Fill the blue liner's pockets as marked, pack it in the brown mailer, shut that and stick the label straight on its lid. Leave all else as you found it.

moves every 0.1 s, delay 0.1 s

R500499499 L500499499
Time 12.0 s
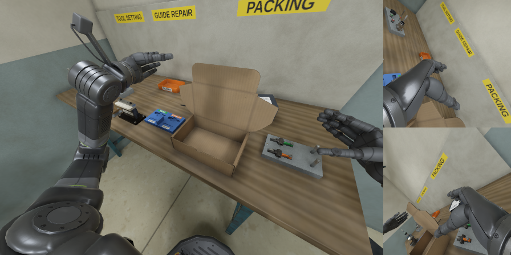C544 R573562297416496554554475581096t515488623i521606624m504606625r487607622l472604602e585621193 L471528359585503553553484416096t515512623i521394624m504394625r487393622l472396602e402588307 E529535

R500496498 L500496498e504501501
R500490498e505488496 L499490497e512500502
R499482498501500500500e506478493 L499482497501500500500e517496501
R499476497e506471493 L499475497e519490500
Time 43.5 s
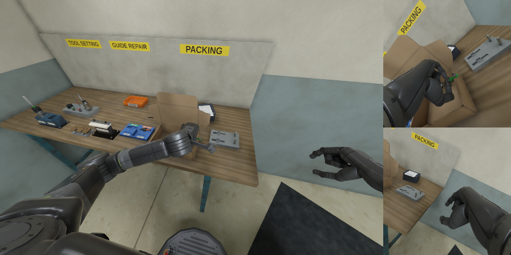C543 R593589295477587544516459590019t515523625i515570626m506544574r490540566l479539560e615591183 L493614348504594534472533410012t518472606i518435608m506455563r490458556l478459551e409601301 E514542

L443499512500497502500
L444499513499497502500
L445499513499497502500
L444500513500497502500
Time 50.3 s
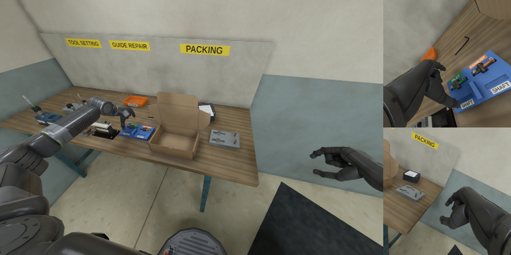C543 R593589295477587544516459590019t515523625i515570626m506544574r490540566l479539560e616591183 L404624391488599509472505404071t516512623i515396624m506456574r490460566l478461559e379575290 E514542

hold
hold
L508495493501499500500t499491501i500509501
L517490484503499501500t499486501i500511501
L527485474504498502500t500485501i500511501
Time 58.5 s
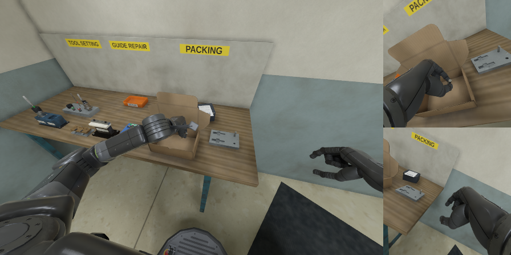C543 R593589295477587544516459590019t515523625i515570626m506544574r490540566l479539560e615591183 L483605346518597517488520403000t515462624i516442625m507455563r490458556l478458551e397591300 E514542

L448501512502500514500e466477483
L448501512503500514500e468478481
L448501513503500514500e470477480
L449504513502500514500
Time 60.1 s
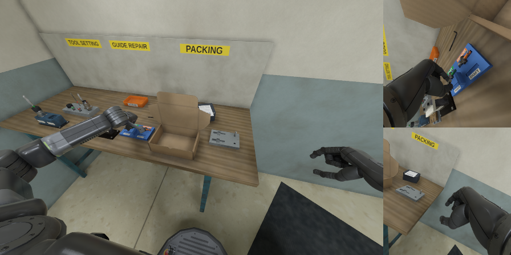C543 R593589295477587544516459590019t515523625i515570626m506544574r490540566l479539560e616591183 L409624378452587514474501403000t516462624i516442625m507455563r490457556l478458551e376576286 E514542

L495502503
hold
hold
hold
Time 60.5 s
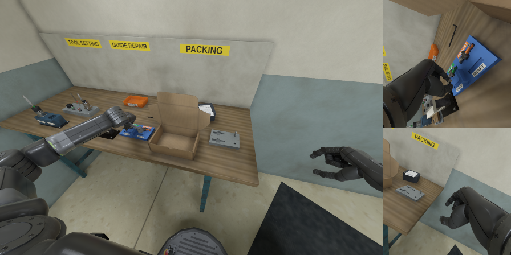C543 R593589295477587544516459590019t515523625i515570626m506544574r490540566l479539560e616591183 L406625379450586513474500403000t516462624i516442625m507455563r490457556l478458551e377576287 E514542

hold
L502500500
hold
hold
hold
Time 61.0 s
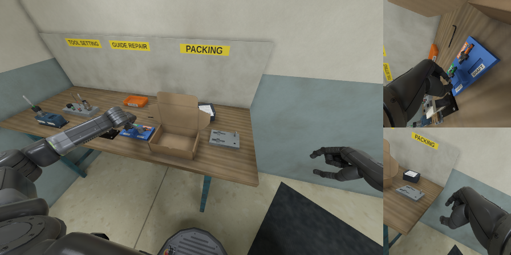C543 R593589295477587544516459590019t515523625i515570626m506544574r490540566l479539560e616591183 L407625379450586513474500403000t516462624i516442625m507455563r490457556l478458551e377576287 E514542

L501506500501501502500
L501512500501501504500
L501515500e503503502
L500512500501500502500
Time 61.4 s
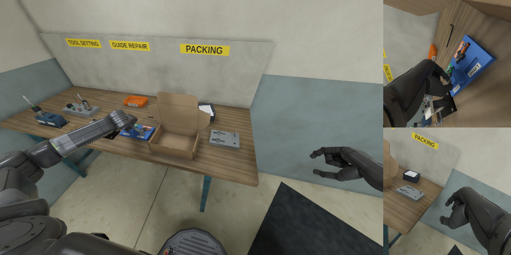C543 R593589295477587544516459590019t515523625i515570626m506544574r490540566l479539560e616591183 L407629379447584515473500404000t516462624i516442625m507455563r490457556l478458551e377578287 E514542

L498508501
L496505501500500501500
hold
hold
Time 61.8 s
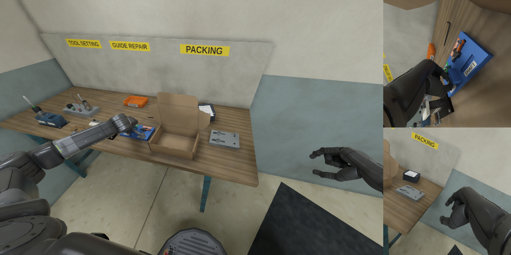C543 R593589295477587544516459590019t515523625i515570626m506544574r490540566l479539560e616591183 L406632379446583515473500404000t516462624i516442625m507455563r490457556l478458551e378578287 E514542

hold
Lt500495498i500505498
Lt501500500i500501500
Lt500501500i500499500
Lt500501500i500498500
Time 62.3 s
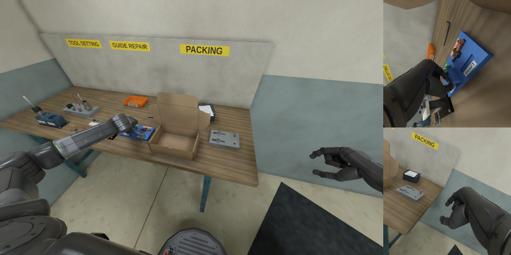C543 R593589295477587544516459590019t515523625i515570626m506544574r490540566l479539560e616591183 L406632379446583515473500404001t516464625i516441625m507455563r490457556l478458551e378578287 E514542

Lt500502500i500498500
Lt500503500i500497500
Lt499506500i499496500m500502503r500501502l500501501
Lm500501504r500502506l501503503
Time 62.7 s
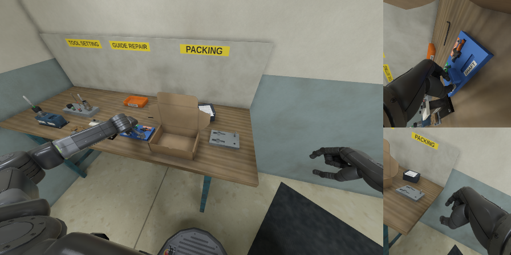C543 R593589295477587544516459590019t515523625i515570626m506544574r490540566l479539560e616591183 L406632379446583515473500404006t516467625i516438625m507455564r490457557l478459552e378578287 E514542

Lm500501508r500501505l501502505
Ll501501503
Lr500500502l500500502
Lm500500502r500500502l500500502
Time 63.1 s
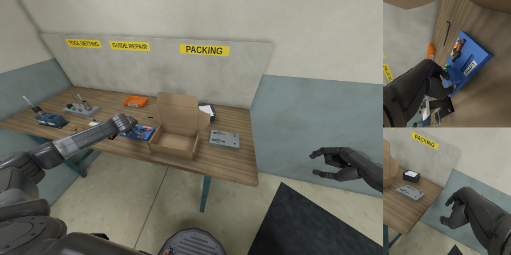C543 R593589295477587544516459590019t515523625i515570626m506544574r490540566l479539560e616591183 L406632379446583515473500404009t515470624i515436625m507457571r490459562l478461556e378578287 E514542

L500494500m499500502
L500484500m499500502r500500502l501500502
L503474498500500499500m500500502l501500502
L509469494501500497500
L519468488502499494500r500501501
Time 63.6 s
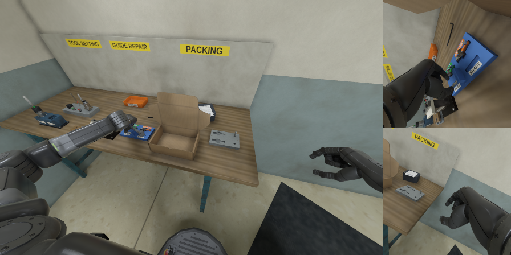C543 R593589295477587544516459590019t515523625i515570626m506544574r490540566l479539560e616591183 L406625379447584515473501404009t515470624i515436625m506457574r490459565l479461559e376575286 E514542

L532474479504499490500l500500501
L540478474505499487500r500501501
L542480472505499486500
L543481473504499486500
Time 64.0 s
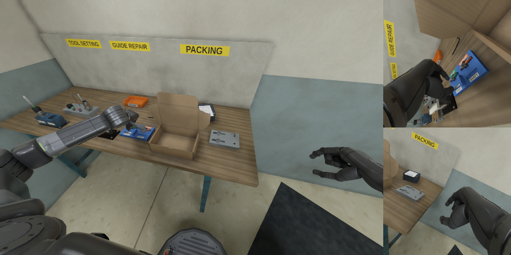C543 R593589295477587544516459590019t515523625i515570626m506544574r490540566l479539560e616591183 L422613368462590521475512404009t515470624i515436625m507457574r490460566l479461560e374573284 E514542

L545483475503499486500
L547487477502499486500e506506508
L549489480501499486500
L550492483500500486500
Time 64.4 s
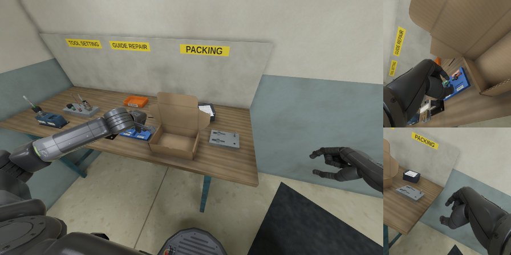C543 R593589295477587544516459590019t515523625i515570626m506544574r490540566l479539560e616591183 L439608359478595524480519404009t515470624i515436625m507457574r490460566l479461560e376575287 E514542

L551494486498500486500
L551496488498500486500
L553497488497500486500
L552498489497500486500e530520520
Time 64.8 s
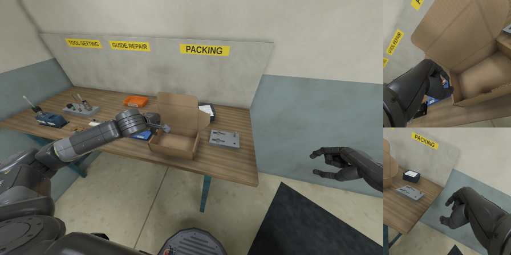C543 R593589295477587544516459590019t515523625i515570626m506544574r490540566l479539560e616591183 L461606352498598521484521404009t515470624i515436625m507457574r490460566l479461560e387584295 E514542

L552498489497500486500e532519519
L551498489498500486500e533520517
L551499488498500486500e535521514
L552499489497500486500
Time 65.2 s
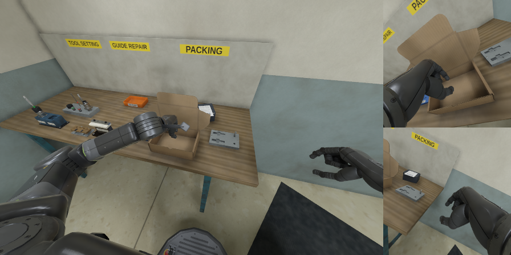C543 R593589295477587544517459590019t515523625i515570626m506544574r490540566l479539560e616591183 L484605346517597517488520403009t515470624i515436625m507457574r490460566l479461560e401593302 E514542

L552501490497500485500
L552506492497499485500
L551509494497499485500
L550513496496498485500e536521499
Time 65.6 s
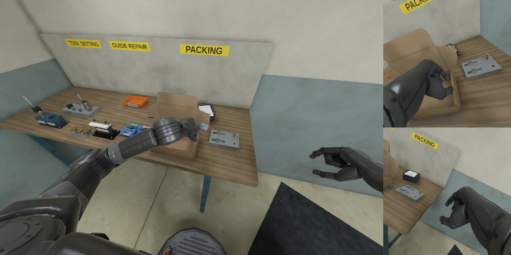C543 R593589295477587544516459590019t515523625i515570626m506544574r490540566l479539560e615591183 L506606342537592513493517402009t515470624i515436625m507457574r490460566l479461560e417602304 E514542

L550516497496497485500e536521496
L549518500496497486500e535520492
L549519503495497485500e535519489
L544518511496497486500e531515490
